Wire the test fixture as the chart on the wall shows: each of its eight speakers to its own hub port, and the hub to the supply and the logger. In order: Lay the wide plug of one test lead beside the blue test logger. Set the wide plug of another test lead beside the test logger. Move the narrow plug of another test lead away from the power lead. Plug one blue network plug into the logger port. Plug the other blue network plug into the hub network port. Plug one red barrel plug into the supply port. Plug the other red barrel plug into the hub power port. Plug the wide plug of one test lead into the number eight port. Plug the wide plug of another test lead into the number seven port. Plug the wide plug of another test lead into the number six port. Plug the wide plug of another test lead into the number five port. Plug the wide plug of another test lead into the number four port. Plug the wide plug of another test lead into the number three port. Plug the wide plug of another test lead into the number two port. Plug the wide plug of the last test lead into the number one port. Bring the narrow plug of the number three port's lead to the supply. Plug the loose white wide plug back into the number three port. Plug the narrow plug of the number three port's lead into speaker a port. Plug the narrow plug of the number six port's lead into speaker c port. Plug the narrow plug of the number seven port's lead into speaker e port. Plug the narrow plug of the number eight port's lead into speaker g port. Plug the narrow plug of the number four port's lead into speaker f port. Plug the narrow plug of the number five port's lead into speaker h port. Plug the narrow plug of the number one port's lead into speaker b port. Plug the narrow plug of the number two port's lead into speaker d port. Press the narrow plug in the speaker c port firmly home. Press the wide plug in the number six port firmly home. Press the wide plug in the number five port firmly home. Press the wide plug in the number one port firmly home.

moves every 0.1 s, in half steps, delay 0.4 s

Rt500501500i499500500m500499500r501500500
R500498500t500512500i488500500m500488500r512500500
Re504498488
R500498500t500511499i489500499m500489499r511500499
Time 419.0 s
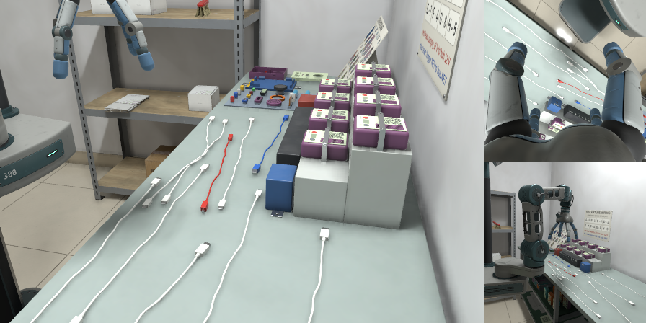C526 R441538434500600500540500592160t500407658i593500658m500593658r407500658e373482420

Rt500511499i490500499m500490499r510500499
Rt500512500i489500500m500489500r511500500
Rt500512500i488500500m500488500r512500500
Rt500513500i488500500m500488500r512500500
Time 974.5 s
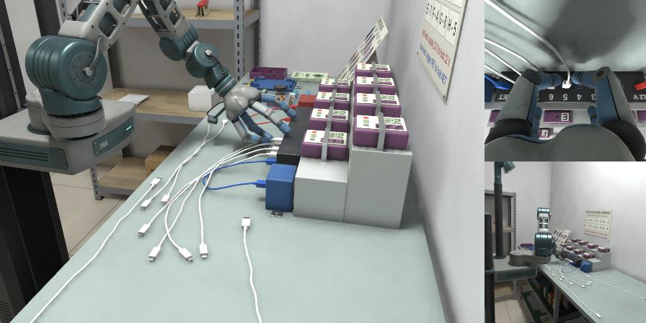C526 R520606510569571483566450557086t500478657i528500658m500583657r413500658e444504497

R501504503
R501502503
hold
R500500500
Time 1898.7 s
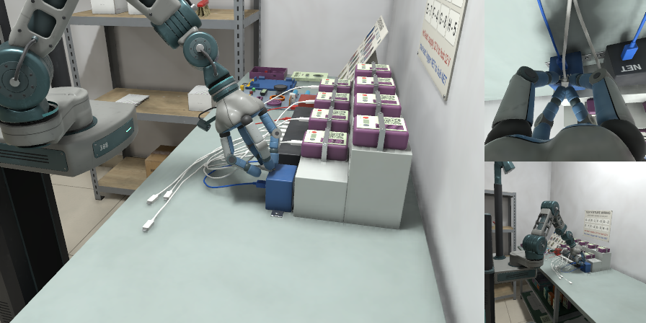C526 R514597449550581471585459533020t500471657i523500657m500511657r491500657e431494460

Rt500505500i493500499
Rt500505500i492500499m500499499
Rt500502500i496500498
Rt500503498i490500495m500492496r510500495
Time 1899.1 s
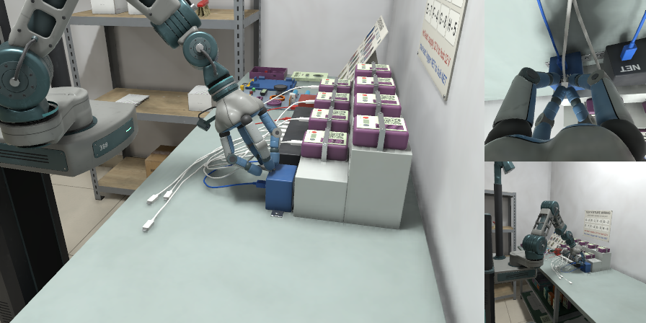C526 R514596449550582472585459533019t500475657i521500658m500513658r491500659e431494460

Rt500508496i483500491m500484492r517500490
Rt500511494i478500488m500480488r522500486
Rm500482489r521500487
Rt500508496
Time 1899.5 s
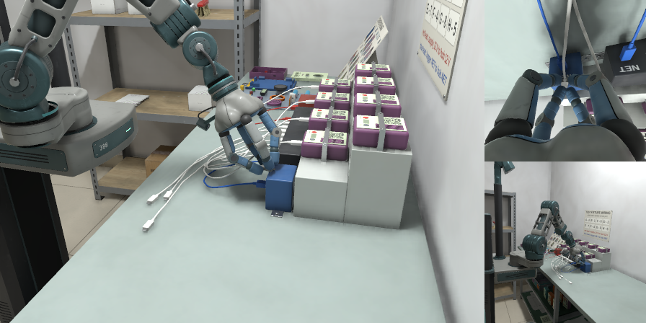C526 R513597449550582472585459533015t500479657i520500659m500513658r491500659e431494460

Rm500483490
hold
hold
Rt500515492i468500480m500472481r531500478
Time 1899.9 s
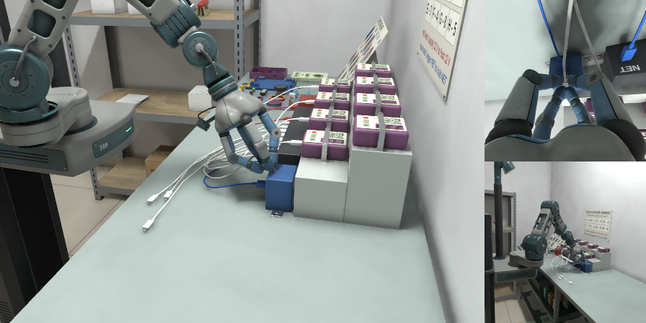C526 R513597449550582472585459533010t500481656i519500658m500510657r492500658e431494460

R501504498t500525485i456500466m500460467r543500462
Rt500526483i455501463m500459464r545500459
Ri456501464
R499504497t500524484i456501464
Ri456501464
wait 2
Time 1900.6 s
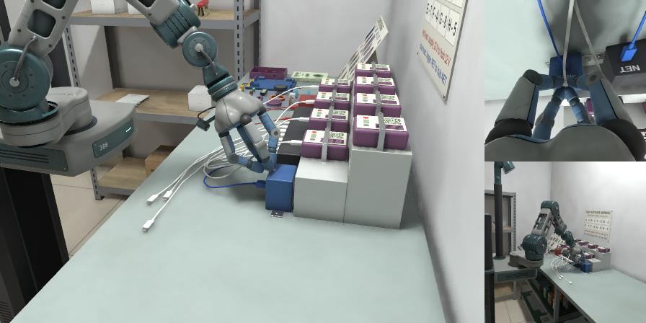C526 R513597449551581472585459533007t500483655i517500657m500508656r492500658e431494460

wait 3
Rt500522487i463500473m500500497r507500494
Rm500508500r492500500
Rm500519507r485500505
Rm500519507r481500507
Rm500519506r481500506
R500500500m500520504r480500504
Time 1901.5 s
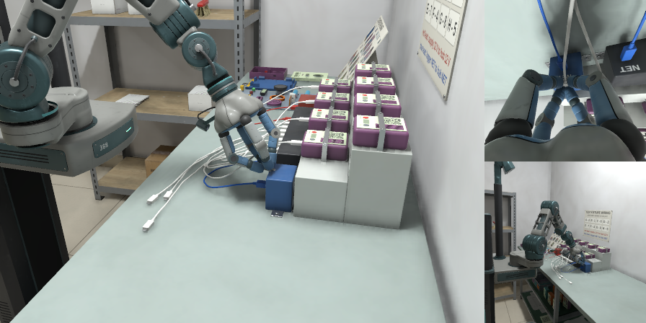C526 R513597449551581472585459533009t500483655i517500657m500510656r491500658e431494460

Rm500520503r480500503
Rm500520502r480500502
Rm500520500r480500500
Rm500520499r479500499
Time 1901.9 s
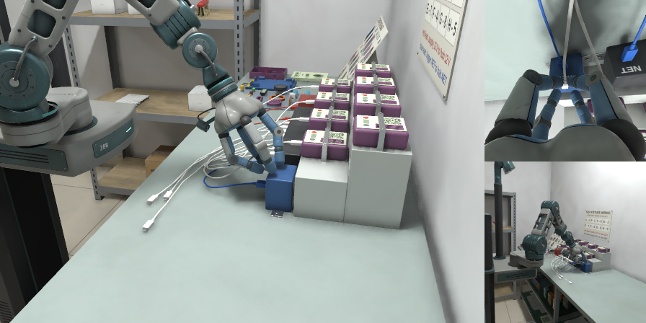C526 R513597449550582471585459533030t500483655i517500657m500532663r471500664e431494460

Rm500520498r479500498
hold
hold
R497496501m500520495r480500495
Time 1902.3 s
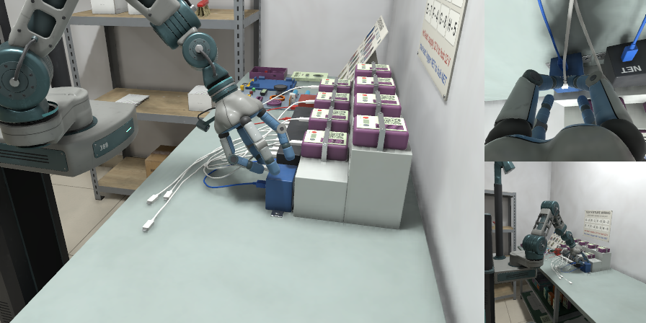C526 R513597449550582471585459533051t500483655i517500657m500553665r449500666e431494460

R495494502r480500494
R488486505m500520495r480500494
R485478508m500520494r481500492
R479464510m500520493r482500491
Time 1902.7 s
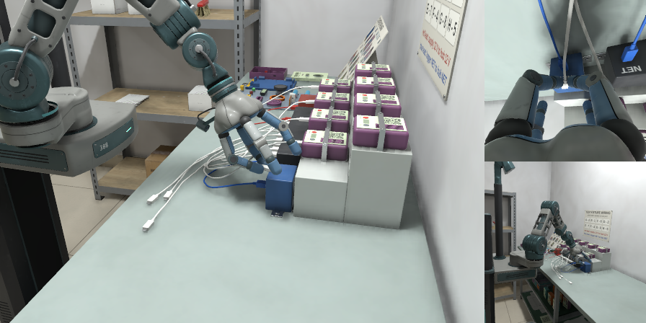C526 R513597449550582471585459533067t500483655i517500657m500569664r430500665e431494460

R476450508m500519492r485500492
R477434506
R486426506
R503432515500496500500
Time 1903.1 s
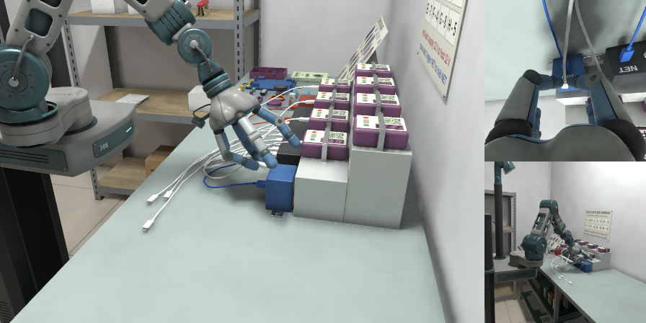C526 R510595450550582471585459533081t500483655i517500657m500583661r406500658e428492459

R524446528499494497500
R550466543497490496500
R569482558496486495500
R580492563496484494500
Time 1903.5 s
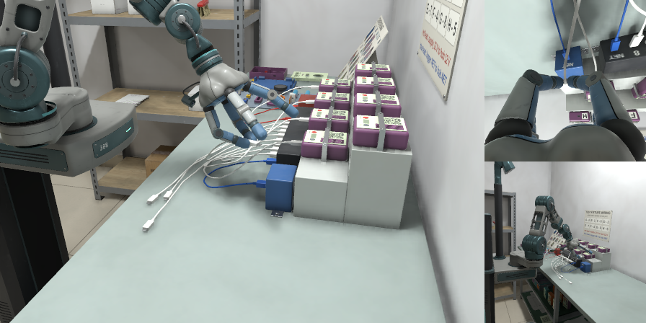C526 R506581451551581472585459533099t500483655i517500657m500601654r392500650e417487457

R583494565497484492500e556522531
R584494563498482490500
R583494562497482492500
R578496553497486492500
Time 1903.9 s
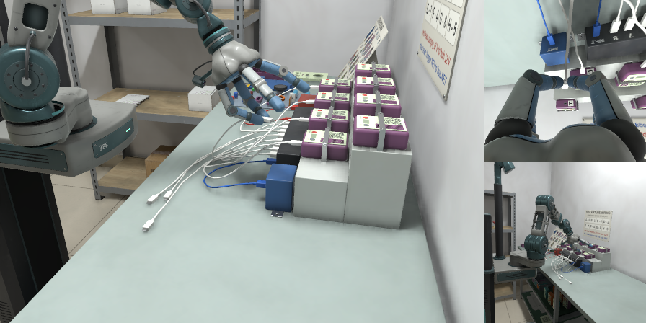C526 R517573462555580475581457541100t500483655i517500657m500602653r391500650e424488460

R568500539497488492500
R548500520
R530500507
R514502503501498498500
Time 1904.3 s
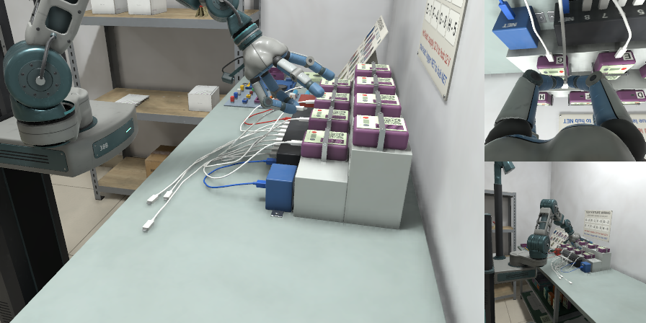C526 R535572475562576481573454551100t500483655i517500657m500602653r391500650e437492467

hold
hold
hold
hold
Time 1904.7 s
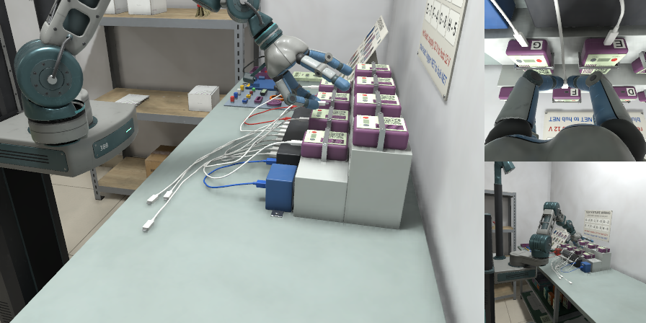C526 R544572479564574482569453555100t500483655i517500657m500602653r391500650e442494469

Rm500493503r511500506
Rr506500503
Rm500493502r505500502
Rm500495501r504500501
Rm500495501r505500502
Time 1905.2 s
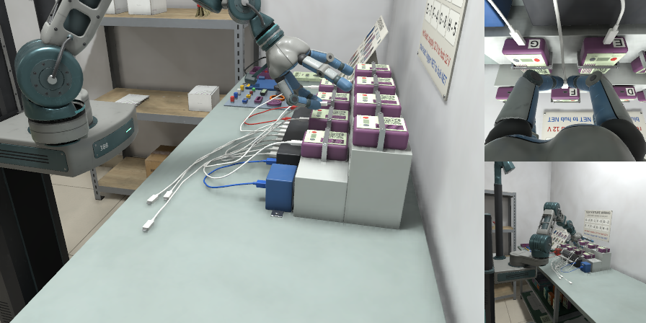C526 R545572479565574483569452555099t500483655i517500657m500600654r393500651e442495469

Rm500494501r507500502
Rm500494501r507500502
hold
hold
R508498497499498502500
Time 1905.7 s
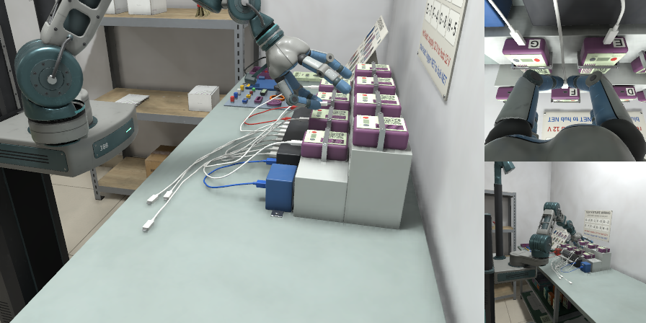C526 R545572479565574483569452555090t500483655i517500657m500591656r402500655e442495469

R518498496
R530500493500494504500
R539500491499492506500
R539498491499492506500
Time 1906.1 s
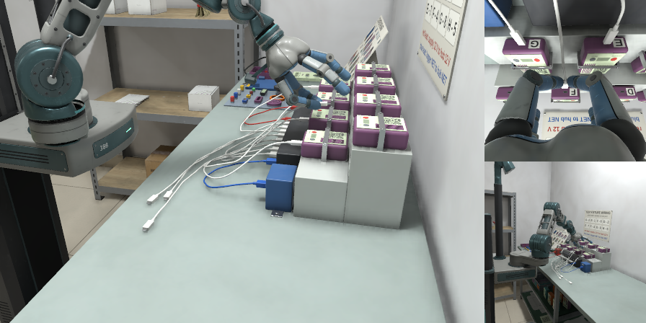C526 R545572479565574483569452555085t500483655i517500657m500587657r407500656e442495469

R533498492500494504500
R521500495
R512500495
R504500497500500500500
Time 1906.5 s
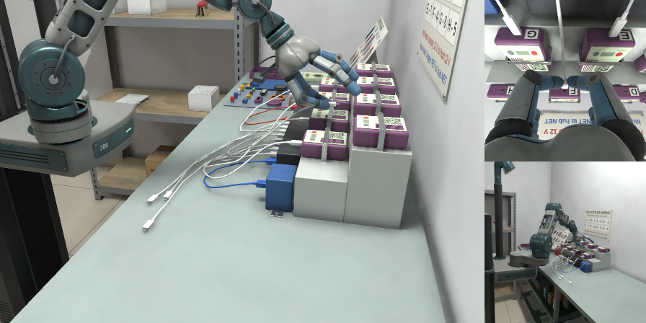C526 R550572478563576485568455558084t500483655i517500657m500586657r408500656e447496468

R502498501
hold
hold
R503500499
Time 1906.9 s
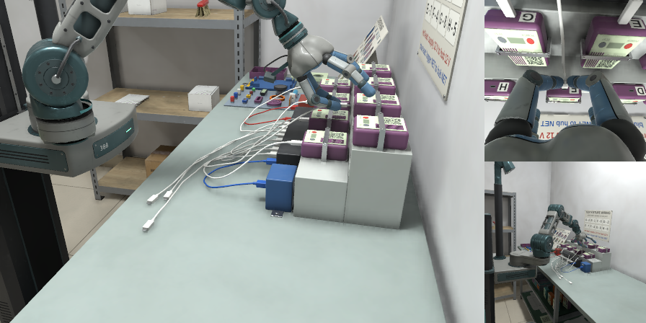C526 R556572476562578487568457560084t500483655i517500657m500586657r408500656e451498468

R505500498
R508500497
R508500497
R506500496
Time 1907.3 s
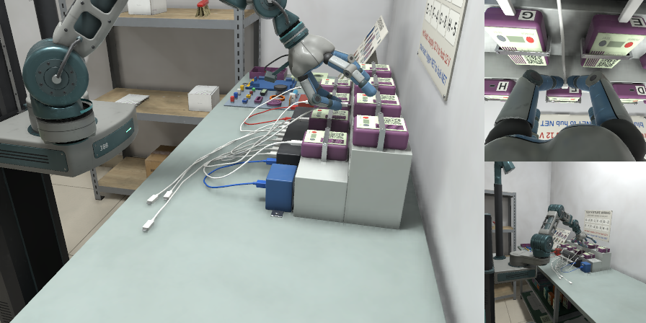C526 R556572477562578487568457560084t500483655i517500657m500586657r408500656e451498468

R508498497
R509498496
R511500497
R512498495
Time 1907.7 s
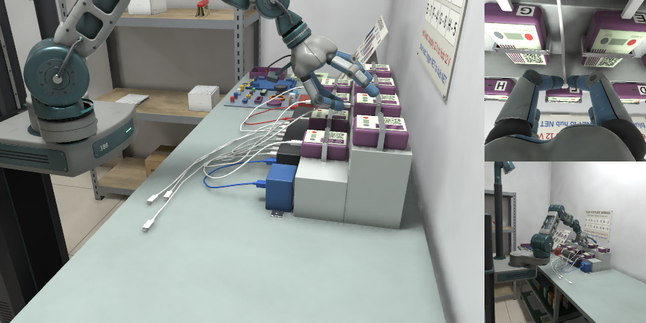C526 R557572476561578487568457560084t500483655i517500657m500586657r408500656e452498468

R512498495
R512498495
R513498496
hold
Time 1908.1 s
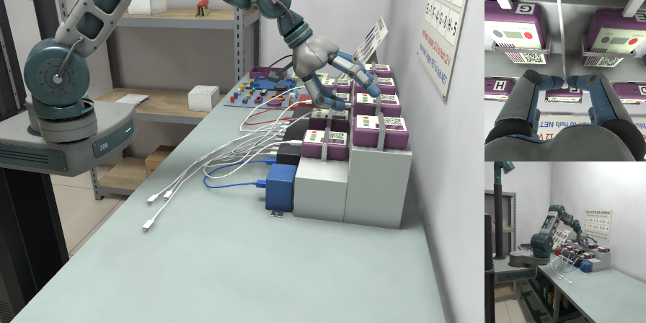C526 R558572476561578487568457560085t500483655i517500657m500586657r408500656e453498468

hold
hold
R513498493502500496500
hold
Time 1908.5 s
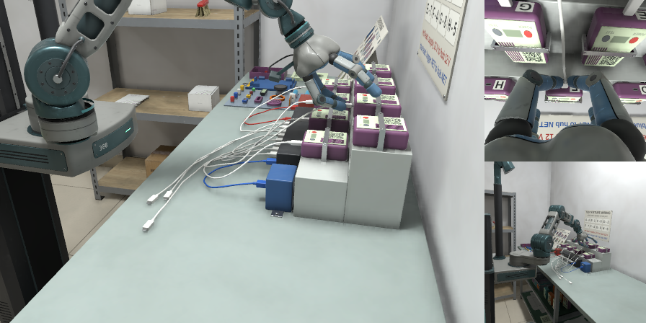C526 R558572476561578487568457560085t500483655i517500657m500586657r408500656e453499468

R513498493504500497500
R515498492
R515498492502502496500
R515500492502502496500
hold
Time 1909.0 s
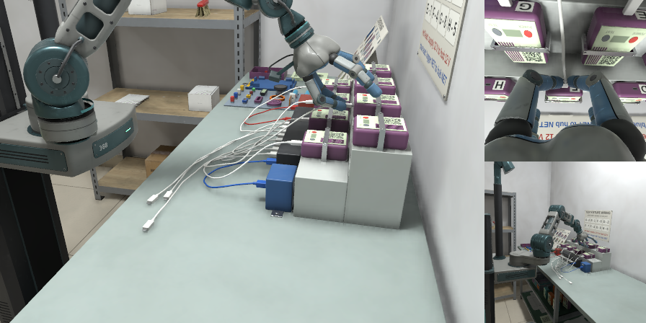C526 R558572476561578488568457560085t500483655i517500657m500586657r408500656e453498467

R510498494
hold
hold
hold
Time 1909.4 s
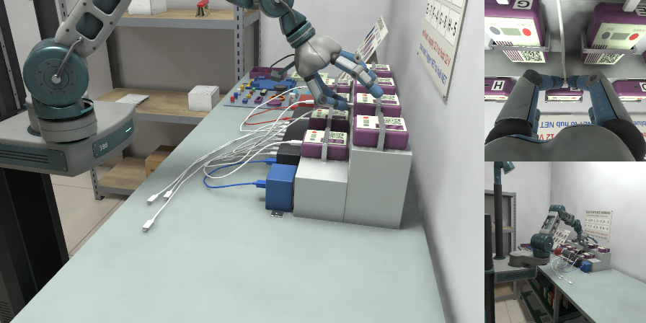C526 R559572476561579489568456559084t500483655i518500657m500586657r408500656e454499467

hold
R513498493
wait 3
R510500494
hold
R507500495
R506500496
R504500497
R503500499
R501500498
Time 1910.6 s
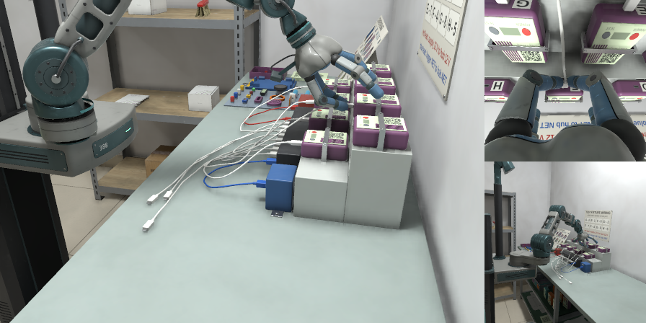C526 R559572476561578489568455559084t500483655i518500657m500586657r408500656e454499467

hold
R501500498
hold
hold
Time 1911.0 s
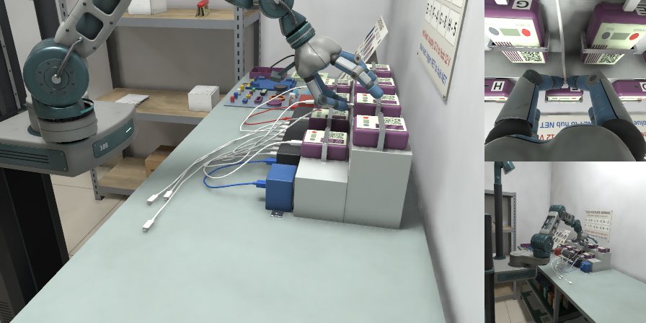C526 R559572476561578489568455558084t500483655i517500657m500586657r408500656e453498467

Rt500496500i505500499m500497500r505500501
Rt500494500i508500499
Rt500493500i508500499
Rt500496500i508500499
Rt500501500i504500500
Rt500501502i499500501
Ri497500501
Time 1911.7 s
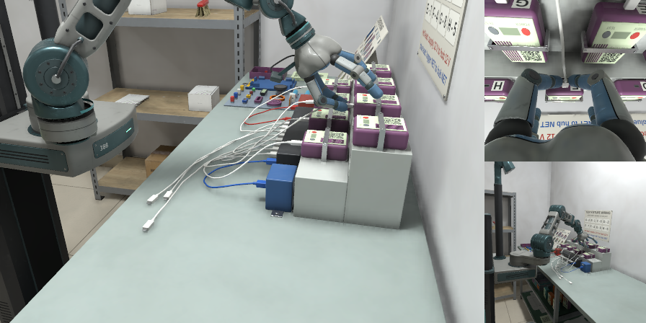C526 R559572475562578489568455558086t500479655i523500657m500584657r412500657e453498467

Rt500499502i497500501
hold
Ri499500500
hold
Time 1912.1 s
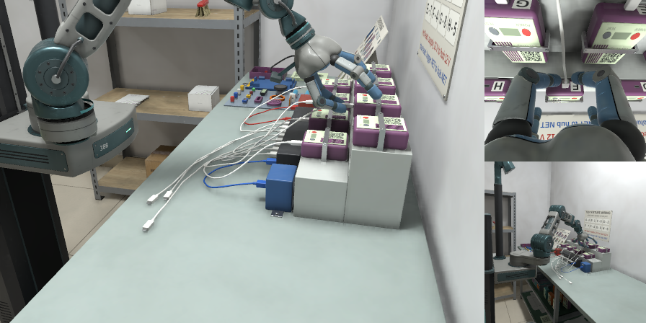C526 R559572475562578489567455558087t500477655i528500657m500583657r412500657e453498467

hold
R497494501
R495486502
R495474502501500507500
R495464502503502517500
R496458503506506528500
R499456502507506535500
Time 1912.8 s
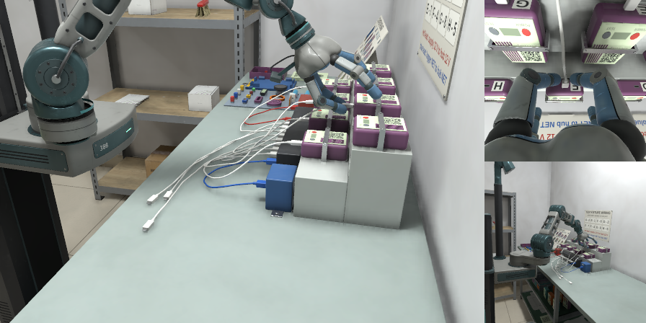C526 R559571476562578489567455558088t500476657i525500657m500583657r412500657e452498467

R499464502506504532500
R499476502503504524500
hold
R502496501500502504500
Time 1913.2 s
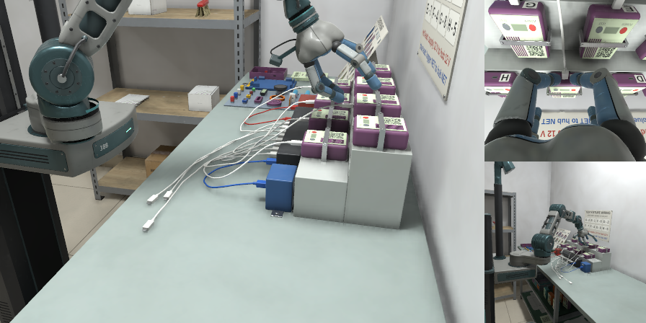C526 R557563476550586490575463555088t500476657i525500657m500583657r412500657e457497468

hold
R500500500
hold
hold
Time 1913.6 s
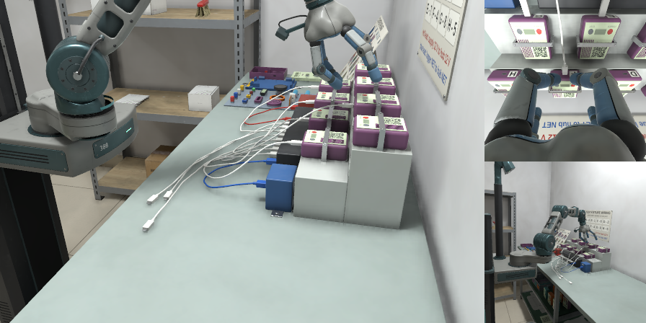C526 R557560476537593491580473553088t500476657i525500657m500583657r412500657e463498470

R486500493500502500500t500501500i498500500m500488500r512500500
R470500485500506500500
R447500473500512500500i498500500m500488500r512500500e451484477
R429506464500520500500m500488500r511500500e439482474
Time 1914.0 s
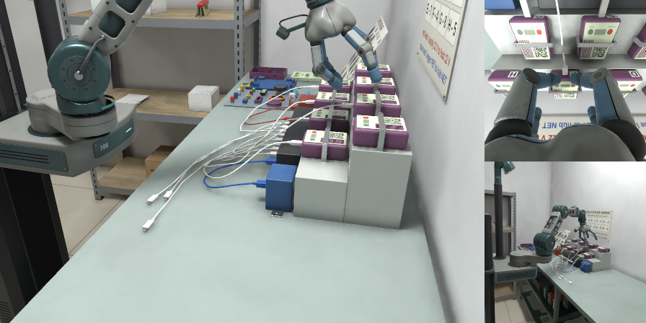C526 R557559476536593491581474553088t500476657i525500657m500583657r412500657e463498470

R418512458500528500500m500488500r512500500
R415514459500534500500m500488500r512500500
R417516460500536500500m500488500r511500500
R418518458499538502500m500488500r512500500
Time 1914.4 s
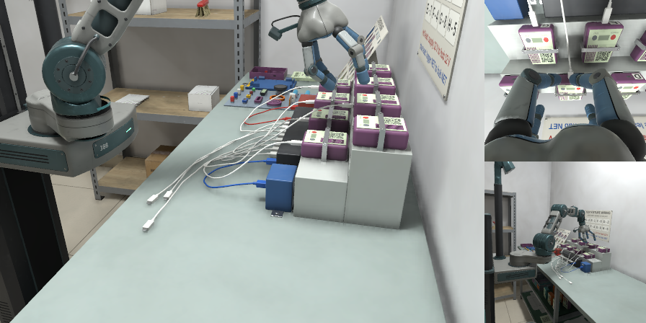C526 R551560473536593489583473549076t500477657i523500657m500572657r424500658e457496468

R418520458499538502500m500488500r512500500
R417520460499538502500m500488500r512500500
R416518457498538499500m500488500r512500500
R418518458497538501500m500488500r512500500
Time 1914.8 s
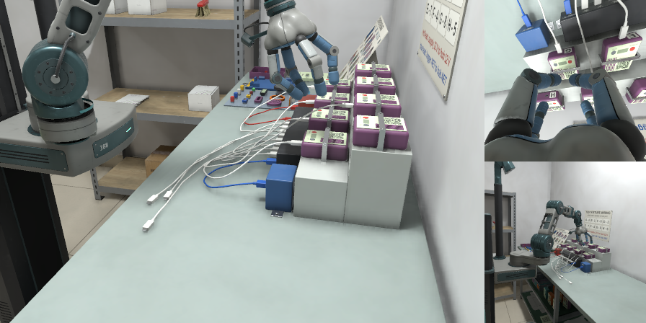C526 R533562464534592481592472528062t500477657i522500657m500558657r438500658e443491463

R418520458499538502500m500488500r513500500
R420520459499538502500m500488500r513500500
R418520458500538500500m500488500r513500500
R418520458500538500500m500493500r513500500
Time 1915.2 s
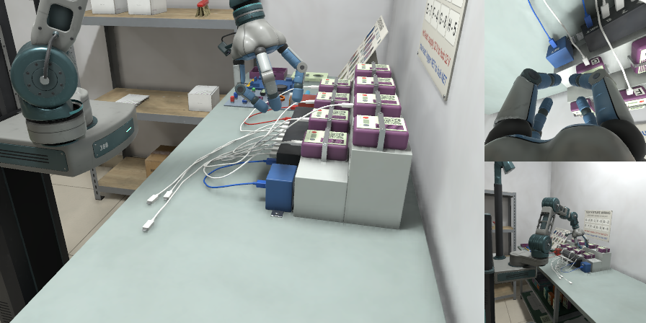C526 R515566455528592472596472502047t500477657i522500657m500543658r452500658e431488460

R418518458499538502500m500494500r506500500
R418518458499538502500m500496500r506500500
R420520459499538502500t500503499i495500498m500495498r504500498
R420520459499538502500t500499500i499500500m500499499r501500499
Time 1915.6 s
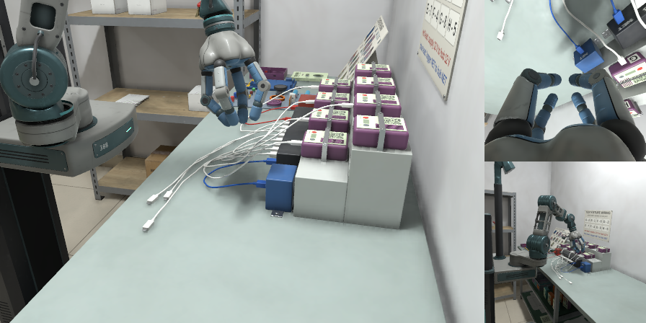C526 R497571446519592465592471475033t500477657i522500657m500529658r467500658e422486456

R423526461499538502500t500500501i501500500m500499500r501500500
R427536463499536502500t500499501m500501501r501500501e474504498
R436554467499532502500
R447570473500530500500
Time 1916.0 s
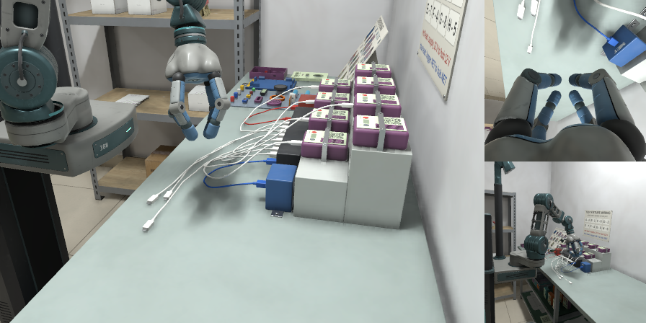C526 R479575437509591460582471451026t500478657i521500657m500523657r476500658e413485453

R457582478500526500500
R463582481500522500500
R472562485500516500500
R482540491500510500500
